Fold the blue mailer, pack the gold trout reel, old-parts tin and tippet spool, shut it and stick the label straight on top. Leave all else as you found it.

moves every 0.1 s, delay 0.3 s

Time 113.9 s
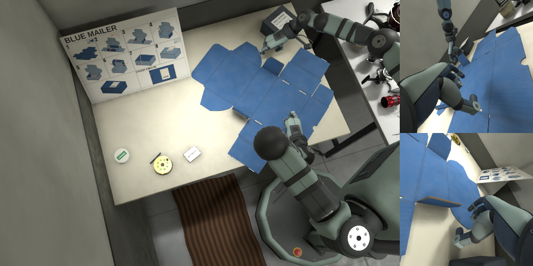C573 R567807430491600497404490475030t512510591i513569592m505537562r492534555e639730391 L582803349498595532507532405031t513490591i513431591m505463562r492467556e542707306

R513500490
R514499488
R514498489
R513499489
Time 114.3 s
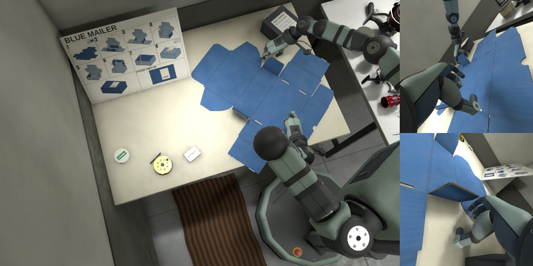C573 R570815428491600497404490475030t512510591i513569592m505537562r492534555e639737390 L582803349498595532507532405031t513490591i513431591m505463562r492467556e542707306

R513499489
R513499489e515494504
R509498492i500500499
hold
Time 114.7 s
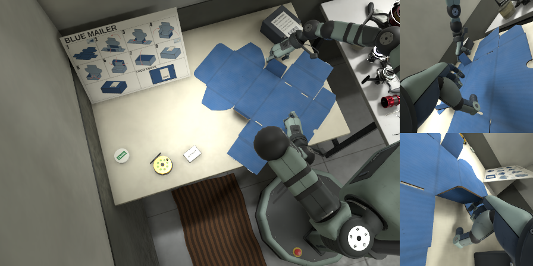C573 R575815424491600497404490475030t512510591i513569592m505537562r492534555e646730394 L582803349498595532507532405031t513490591i513431591m505463562r492467556e542707306

hold
R500499499
hold
hold
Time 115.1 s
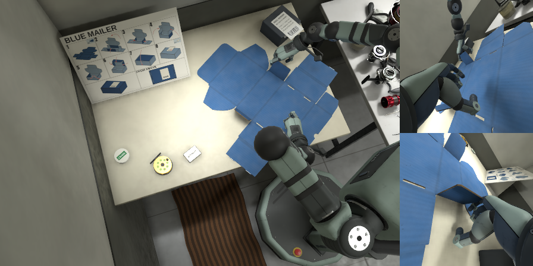C573 R579815422491600497404490475030t512510591i513569591m505537562r492534555e651728395 L582803349498595532507532405031t513490591i513431591m505463562r492467556e542707306

hold
R500498498
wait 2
R496488502t501499500i500501501 L495482500
R492477504t501495504i500505505 L489467502499501500500
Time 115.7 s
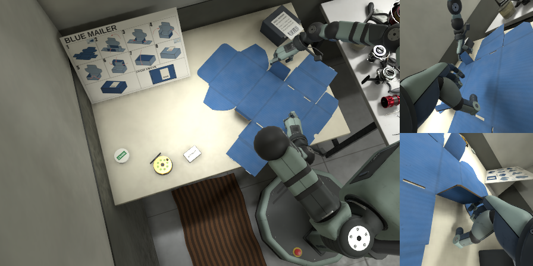C573 R578815422491600497404490475030t512510591i513569591m505537562r492534555e651728395 L582803349498595532507532405031t513490591i513431591m505463562r492467556e542707306

R493466502t500493508i500506508 L476473506497504500500
R496462498i500506507 L464488510495507500500
R496464491500498499500i500503503 L456496514495509500500
R494472483499496497500t500499501 L452499515495509501500
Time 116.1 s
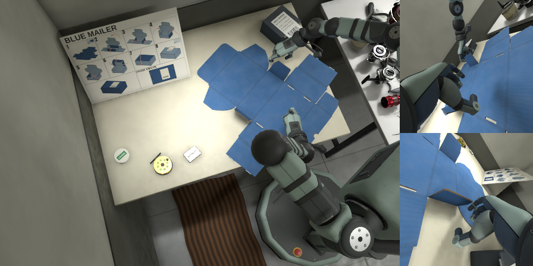C573 R576808423491600497404490475035t513507593i513572594m505537562r492534555e651725395 L578795350498595531505531405031t513490591i513431591m505463562r492467556e539700301

R491481473498493495500 L451500515494509501500
R489489465497491495500 L451500514494509500500
R487495460497490494500 L451500514494509500500
R486499457497489493500 L452500514494509500500
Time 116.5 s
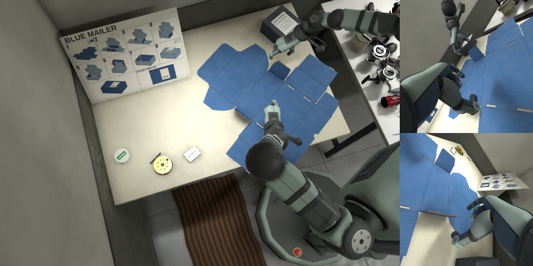C573 R574795419493600496404492471041t513503599i513576599m505537562r492534555e652714395 L559793356501597523493523403031t513490591i513431591m505463562r492467556e535693292

R486501455497488493500 L453500515495509501500
R487501458497489494500e478501492 L456500514495509501500
R492500473498493496500 L473499508
L492499501499502500500
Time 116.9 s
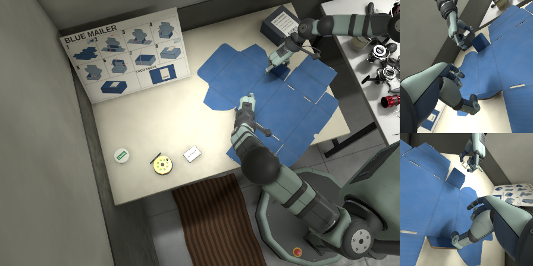C573 R569793401504600491410499457042t513502599i513577599m505537562r492534555e645709393 L538794363503599514480514403031t513490591i513431591m505463562r492467556e532694289

R502499499 L501499499
hold
hold
hold
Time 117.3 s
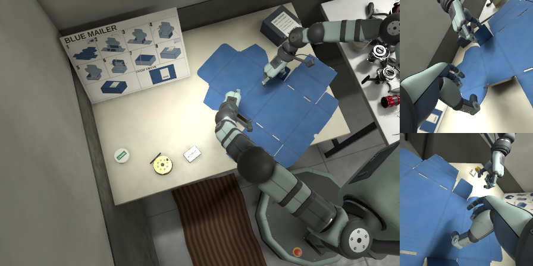C573 R565794392509599490414503449042t513502599i513577599m505537562r492534555e639708390 L528794366503599510473511404031t513490591i513431591m505463562r492467556e531698290

hold
L502499498
R500500499
hold
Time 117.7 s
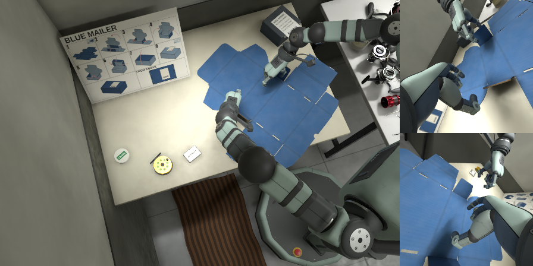C573 R566794392509599489414502449042t513502599i513577599m505537562r492534555e639708390 L528794366503599510473511404031t513490591i513431591m505463562r492467556e531699290

hold
hold
B498497503
B491487513
B482473525
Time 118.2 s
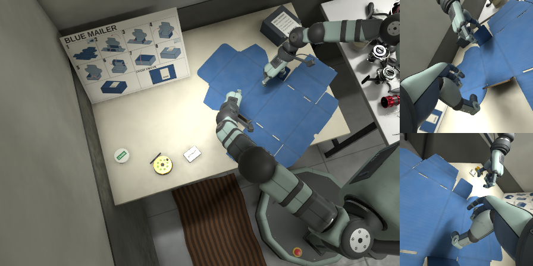C573 R565794392509599489414502449042t513502599i513577599m505537562r492534555e638709390 L529794366503599510473511404031t513490591i513431591m505463562r492467556e531698290

B475462535
B472456539
B472457538
B477465532
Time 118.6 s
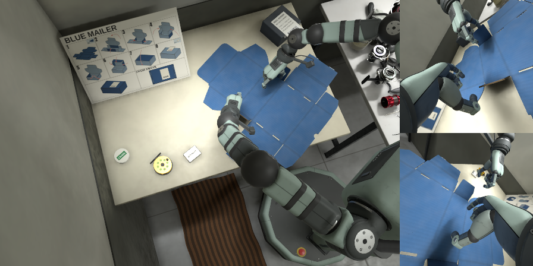C573 R566795390510599490416503446042t513502599i513577599m505537562r492534555e641708391 L530795363504599510477511403031t513490591i513431591m505463562r492467556e537698287

B485477521
B494491509
hold
hold
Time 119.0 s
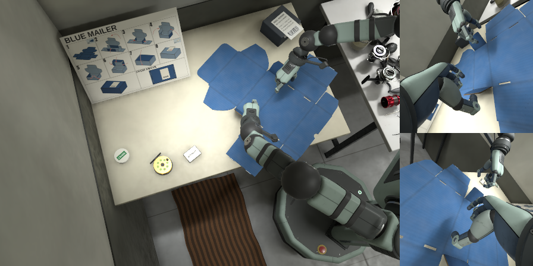C573 R577793387510599491422502437042t513502599i513577599m505537562r492534555e648709395 L545793355501599511487511401031t513490591i513431591m505463562r492467556e557698280

hold
hold
hold
hold
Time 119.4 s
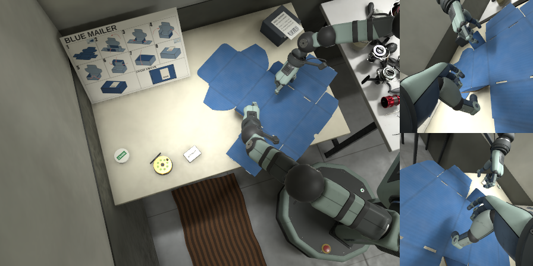C573 R576794385511599491423503436042t513502599i513577599m505537562r492534555e648709395 L544794354502599511489511401031t513490591i513431591m505463562r492467556e559699279

hold
hold
hold
R502518500 L489501506500502500500
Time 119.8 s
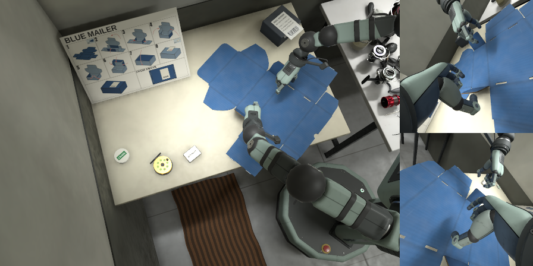C573 R577794386510599491423502436042t513502599i513577599m505537562r492534555e649709395 L545794354501599511489511401031t513490591i513431591m505463562r492467556e559698279

R503536501 L477503514500504501500
R503546501 L471505518500505500500
R501542501 L472504517500504500500
R502526500 L483502509
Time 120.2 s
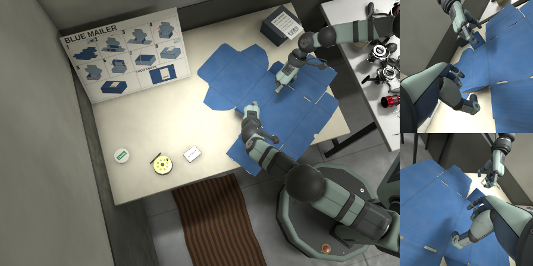C573 R577797386510599491423502436042t513502599i513577599m505537562r492534555e648710395 L543794355502599511488511401031t513490591i513431591m505463562r492467556e559700280

hold
hold
hold
hold
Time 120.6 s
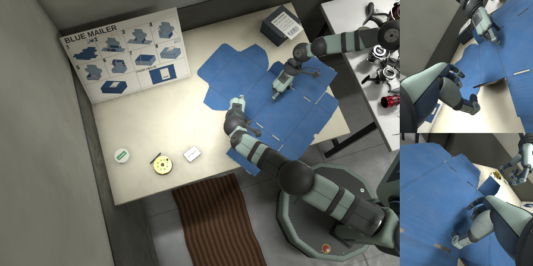C573 R577814387511599491423503436042t513502599i513577599m505537562r492534555e645722394 L532796362502599510482510402031t513490591i513431591m505463562r492467556e558712284

hold
R500500500
hold
hold
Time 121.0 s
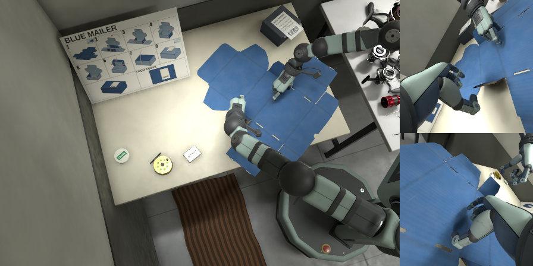C573 R578813386511599491423502436042t513502599i513577599m505537562r492534555e645722394 L532796362502599511482511402031t513490591i513431591m505463562r492467556e558712284

hold
hold
R501501500
R501509500
R500517499
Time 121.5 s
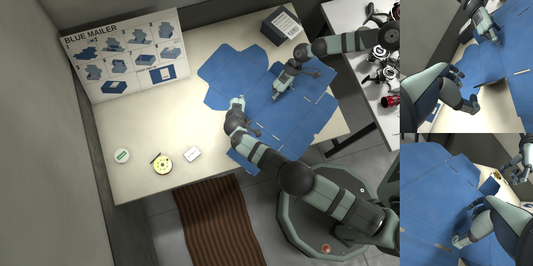C573 R577814387511599491423503436042t513502599i513577599m505537562r492534555e645722394 L532796362502599511482511402031t513490591i513431591m505463562r492467556e558712284

R500515499
R503515499
hold
R503515500
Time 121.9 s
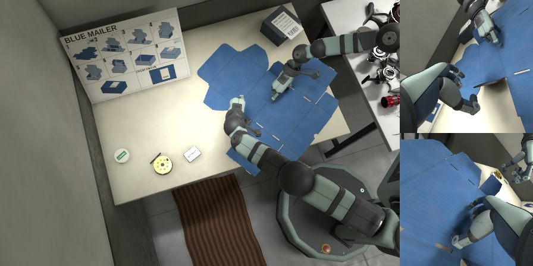C573 R577816387510599491423502436041t513502598i514575598m505537562r492534555e644725393 L532796362502599511482511402031t513490591i513431591m505463562r492467556e558712284

Ri498503502
Rt498502500i497504502
L499502501
R504517500t497503500i496505502 L501513503
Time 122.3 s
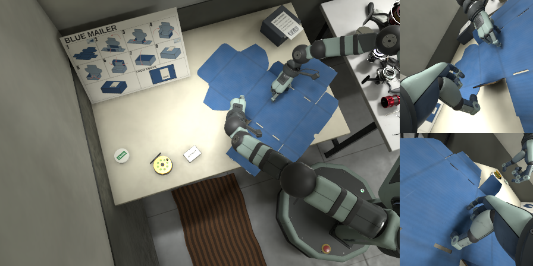C573 R576816387509599491423502436042t514501598i514574598m505537562r492534555e643726393 L533796361502599511482511402031t513490591i513431591m505463562r492467556e558713284

Rt497503501 L503526506499501500500
Ri496506502 L504531507
L504527509
Ri497507502 L508511513
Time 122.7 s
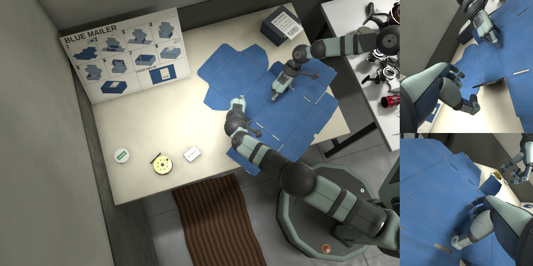C573 R577816387509599491423501436042t514501598i514574598m505537562r492534555e644726393 L533798362502599511482511402031t513490591i513431591m505463562r492467556e558715285

R503517500 L512496516
Rt497504501i497508502 L514489520500498500500
R503516500i496509501 L516492522500495500500
L515498523500492500500
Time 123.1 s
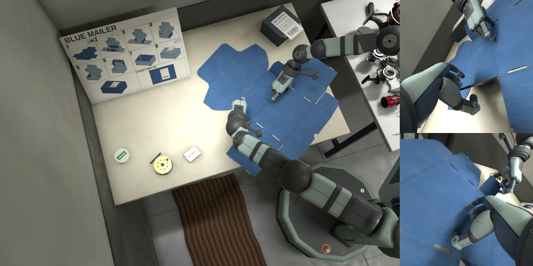C573 R577816387509599491424501435042t513501598i513574599m505537562r492534555e644726393 L536808365502599510482510402031t513490591i513431591m505463562r492467556e560724289

Rt496504500i496509500 L514504522500490500500
Ri496510500 L512509520500488500500
L510513518500488500500
L508515514500489500500
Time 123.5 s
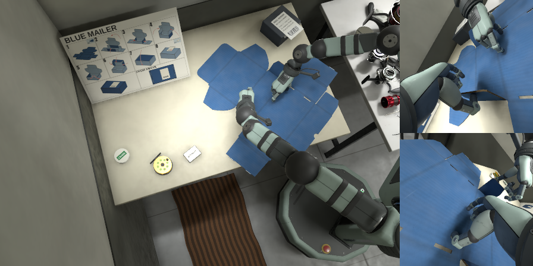C573 R577816387508599490424500436041t513502599i513574600m505537562r492534555e644726393 L543804374501599510488510401031t513490591i513431591m505463562r492467556e564720294

Ri496509500 L505515511500490500500
Ri496509500 L502513508500492500500
Rt496502500 L502512505500494500500
L500507503
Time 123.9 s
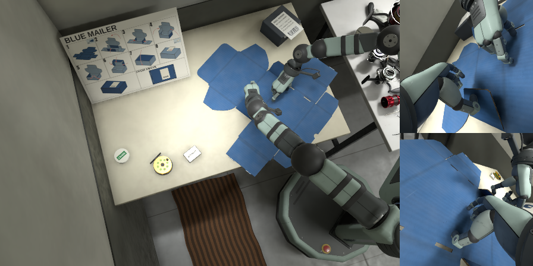C573 R577816387509599491423501436040t513503599i513576600m505537562r492534555e644726393 L548809381499600510505510401031t513490591i513431591m505463562r492467556e569722300

hold
Rt496501499i496510499
hold
hold
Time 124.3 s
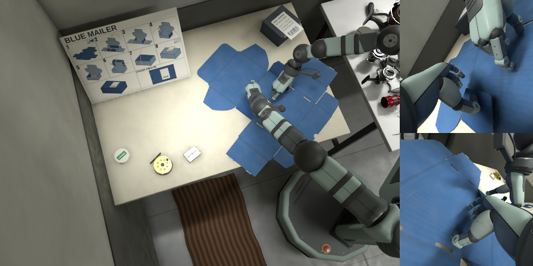C573 R577816387509599491423501436040t513503599i513576600m505537562r492534555e644726393 L549813384498600510514510401031t513490591i513431591m505463562r492467556e571725302

hold
L497502500t500499500
Rt496501501 L496503501
hold
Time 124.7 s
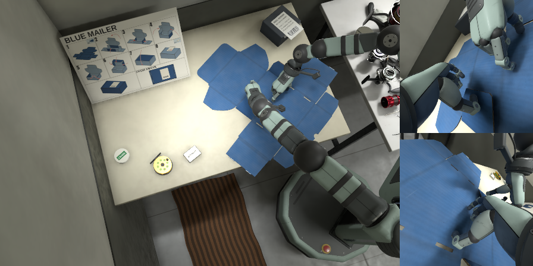C573 R577816387509599490423500436041t513503598i513576599m505537562r492534555e644726393 L549813384498600510514510401031t513490591i513431591m505463562r492467556e571725302

Rt496500501
Ri496510501 L498501500
Lt500501500
L498499499
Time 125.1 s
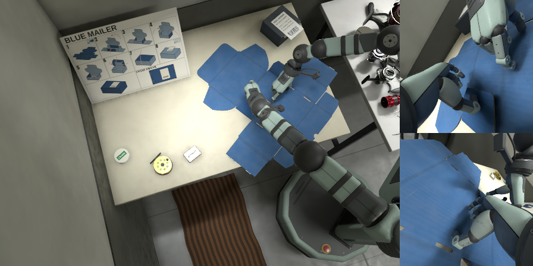C573 R577816387509599491423501436041t513503598i512576599m505537562r492534555e644726393 L549813384498599510514510401030t513490591i513431591m505463562r492467556e571726302

L496488495
Ri497511500 L495476490500502500500
L497468484
L501468479500502499500e488459480
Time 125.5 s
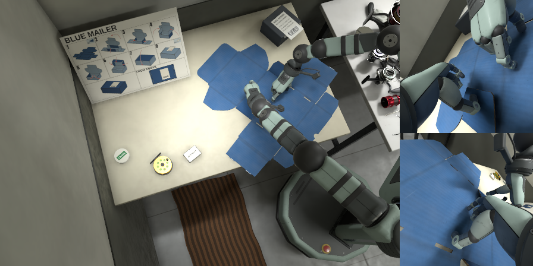C573 R577816387508599490423500436041t513502598i512576599m505537562r492534555e644726393 L549812384498600510514510401030t513490591i513431591m505463562r492467556e571726302

L511475473501501499500
L522485467502501500500
L531497464503500500500
L537507464504500500500
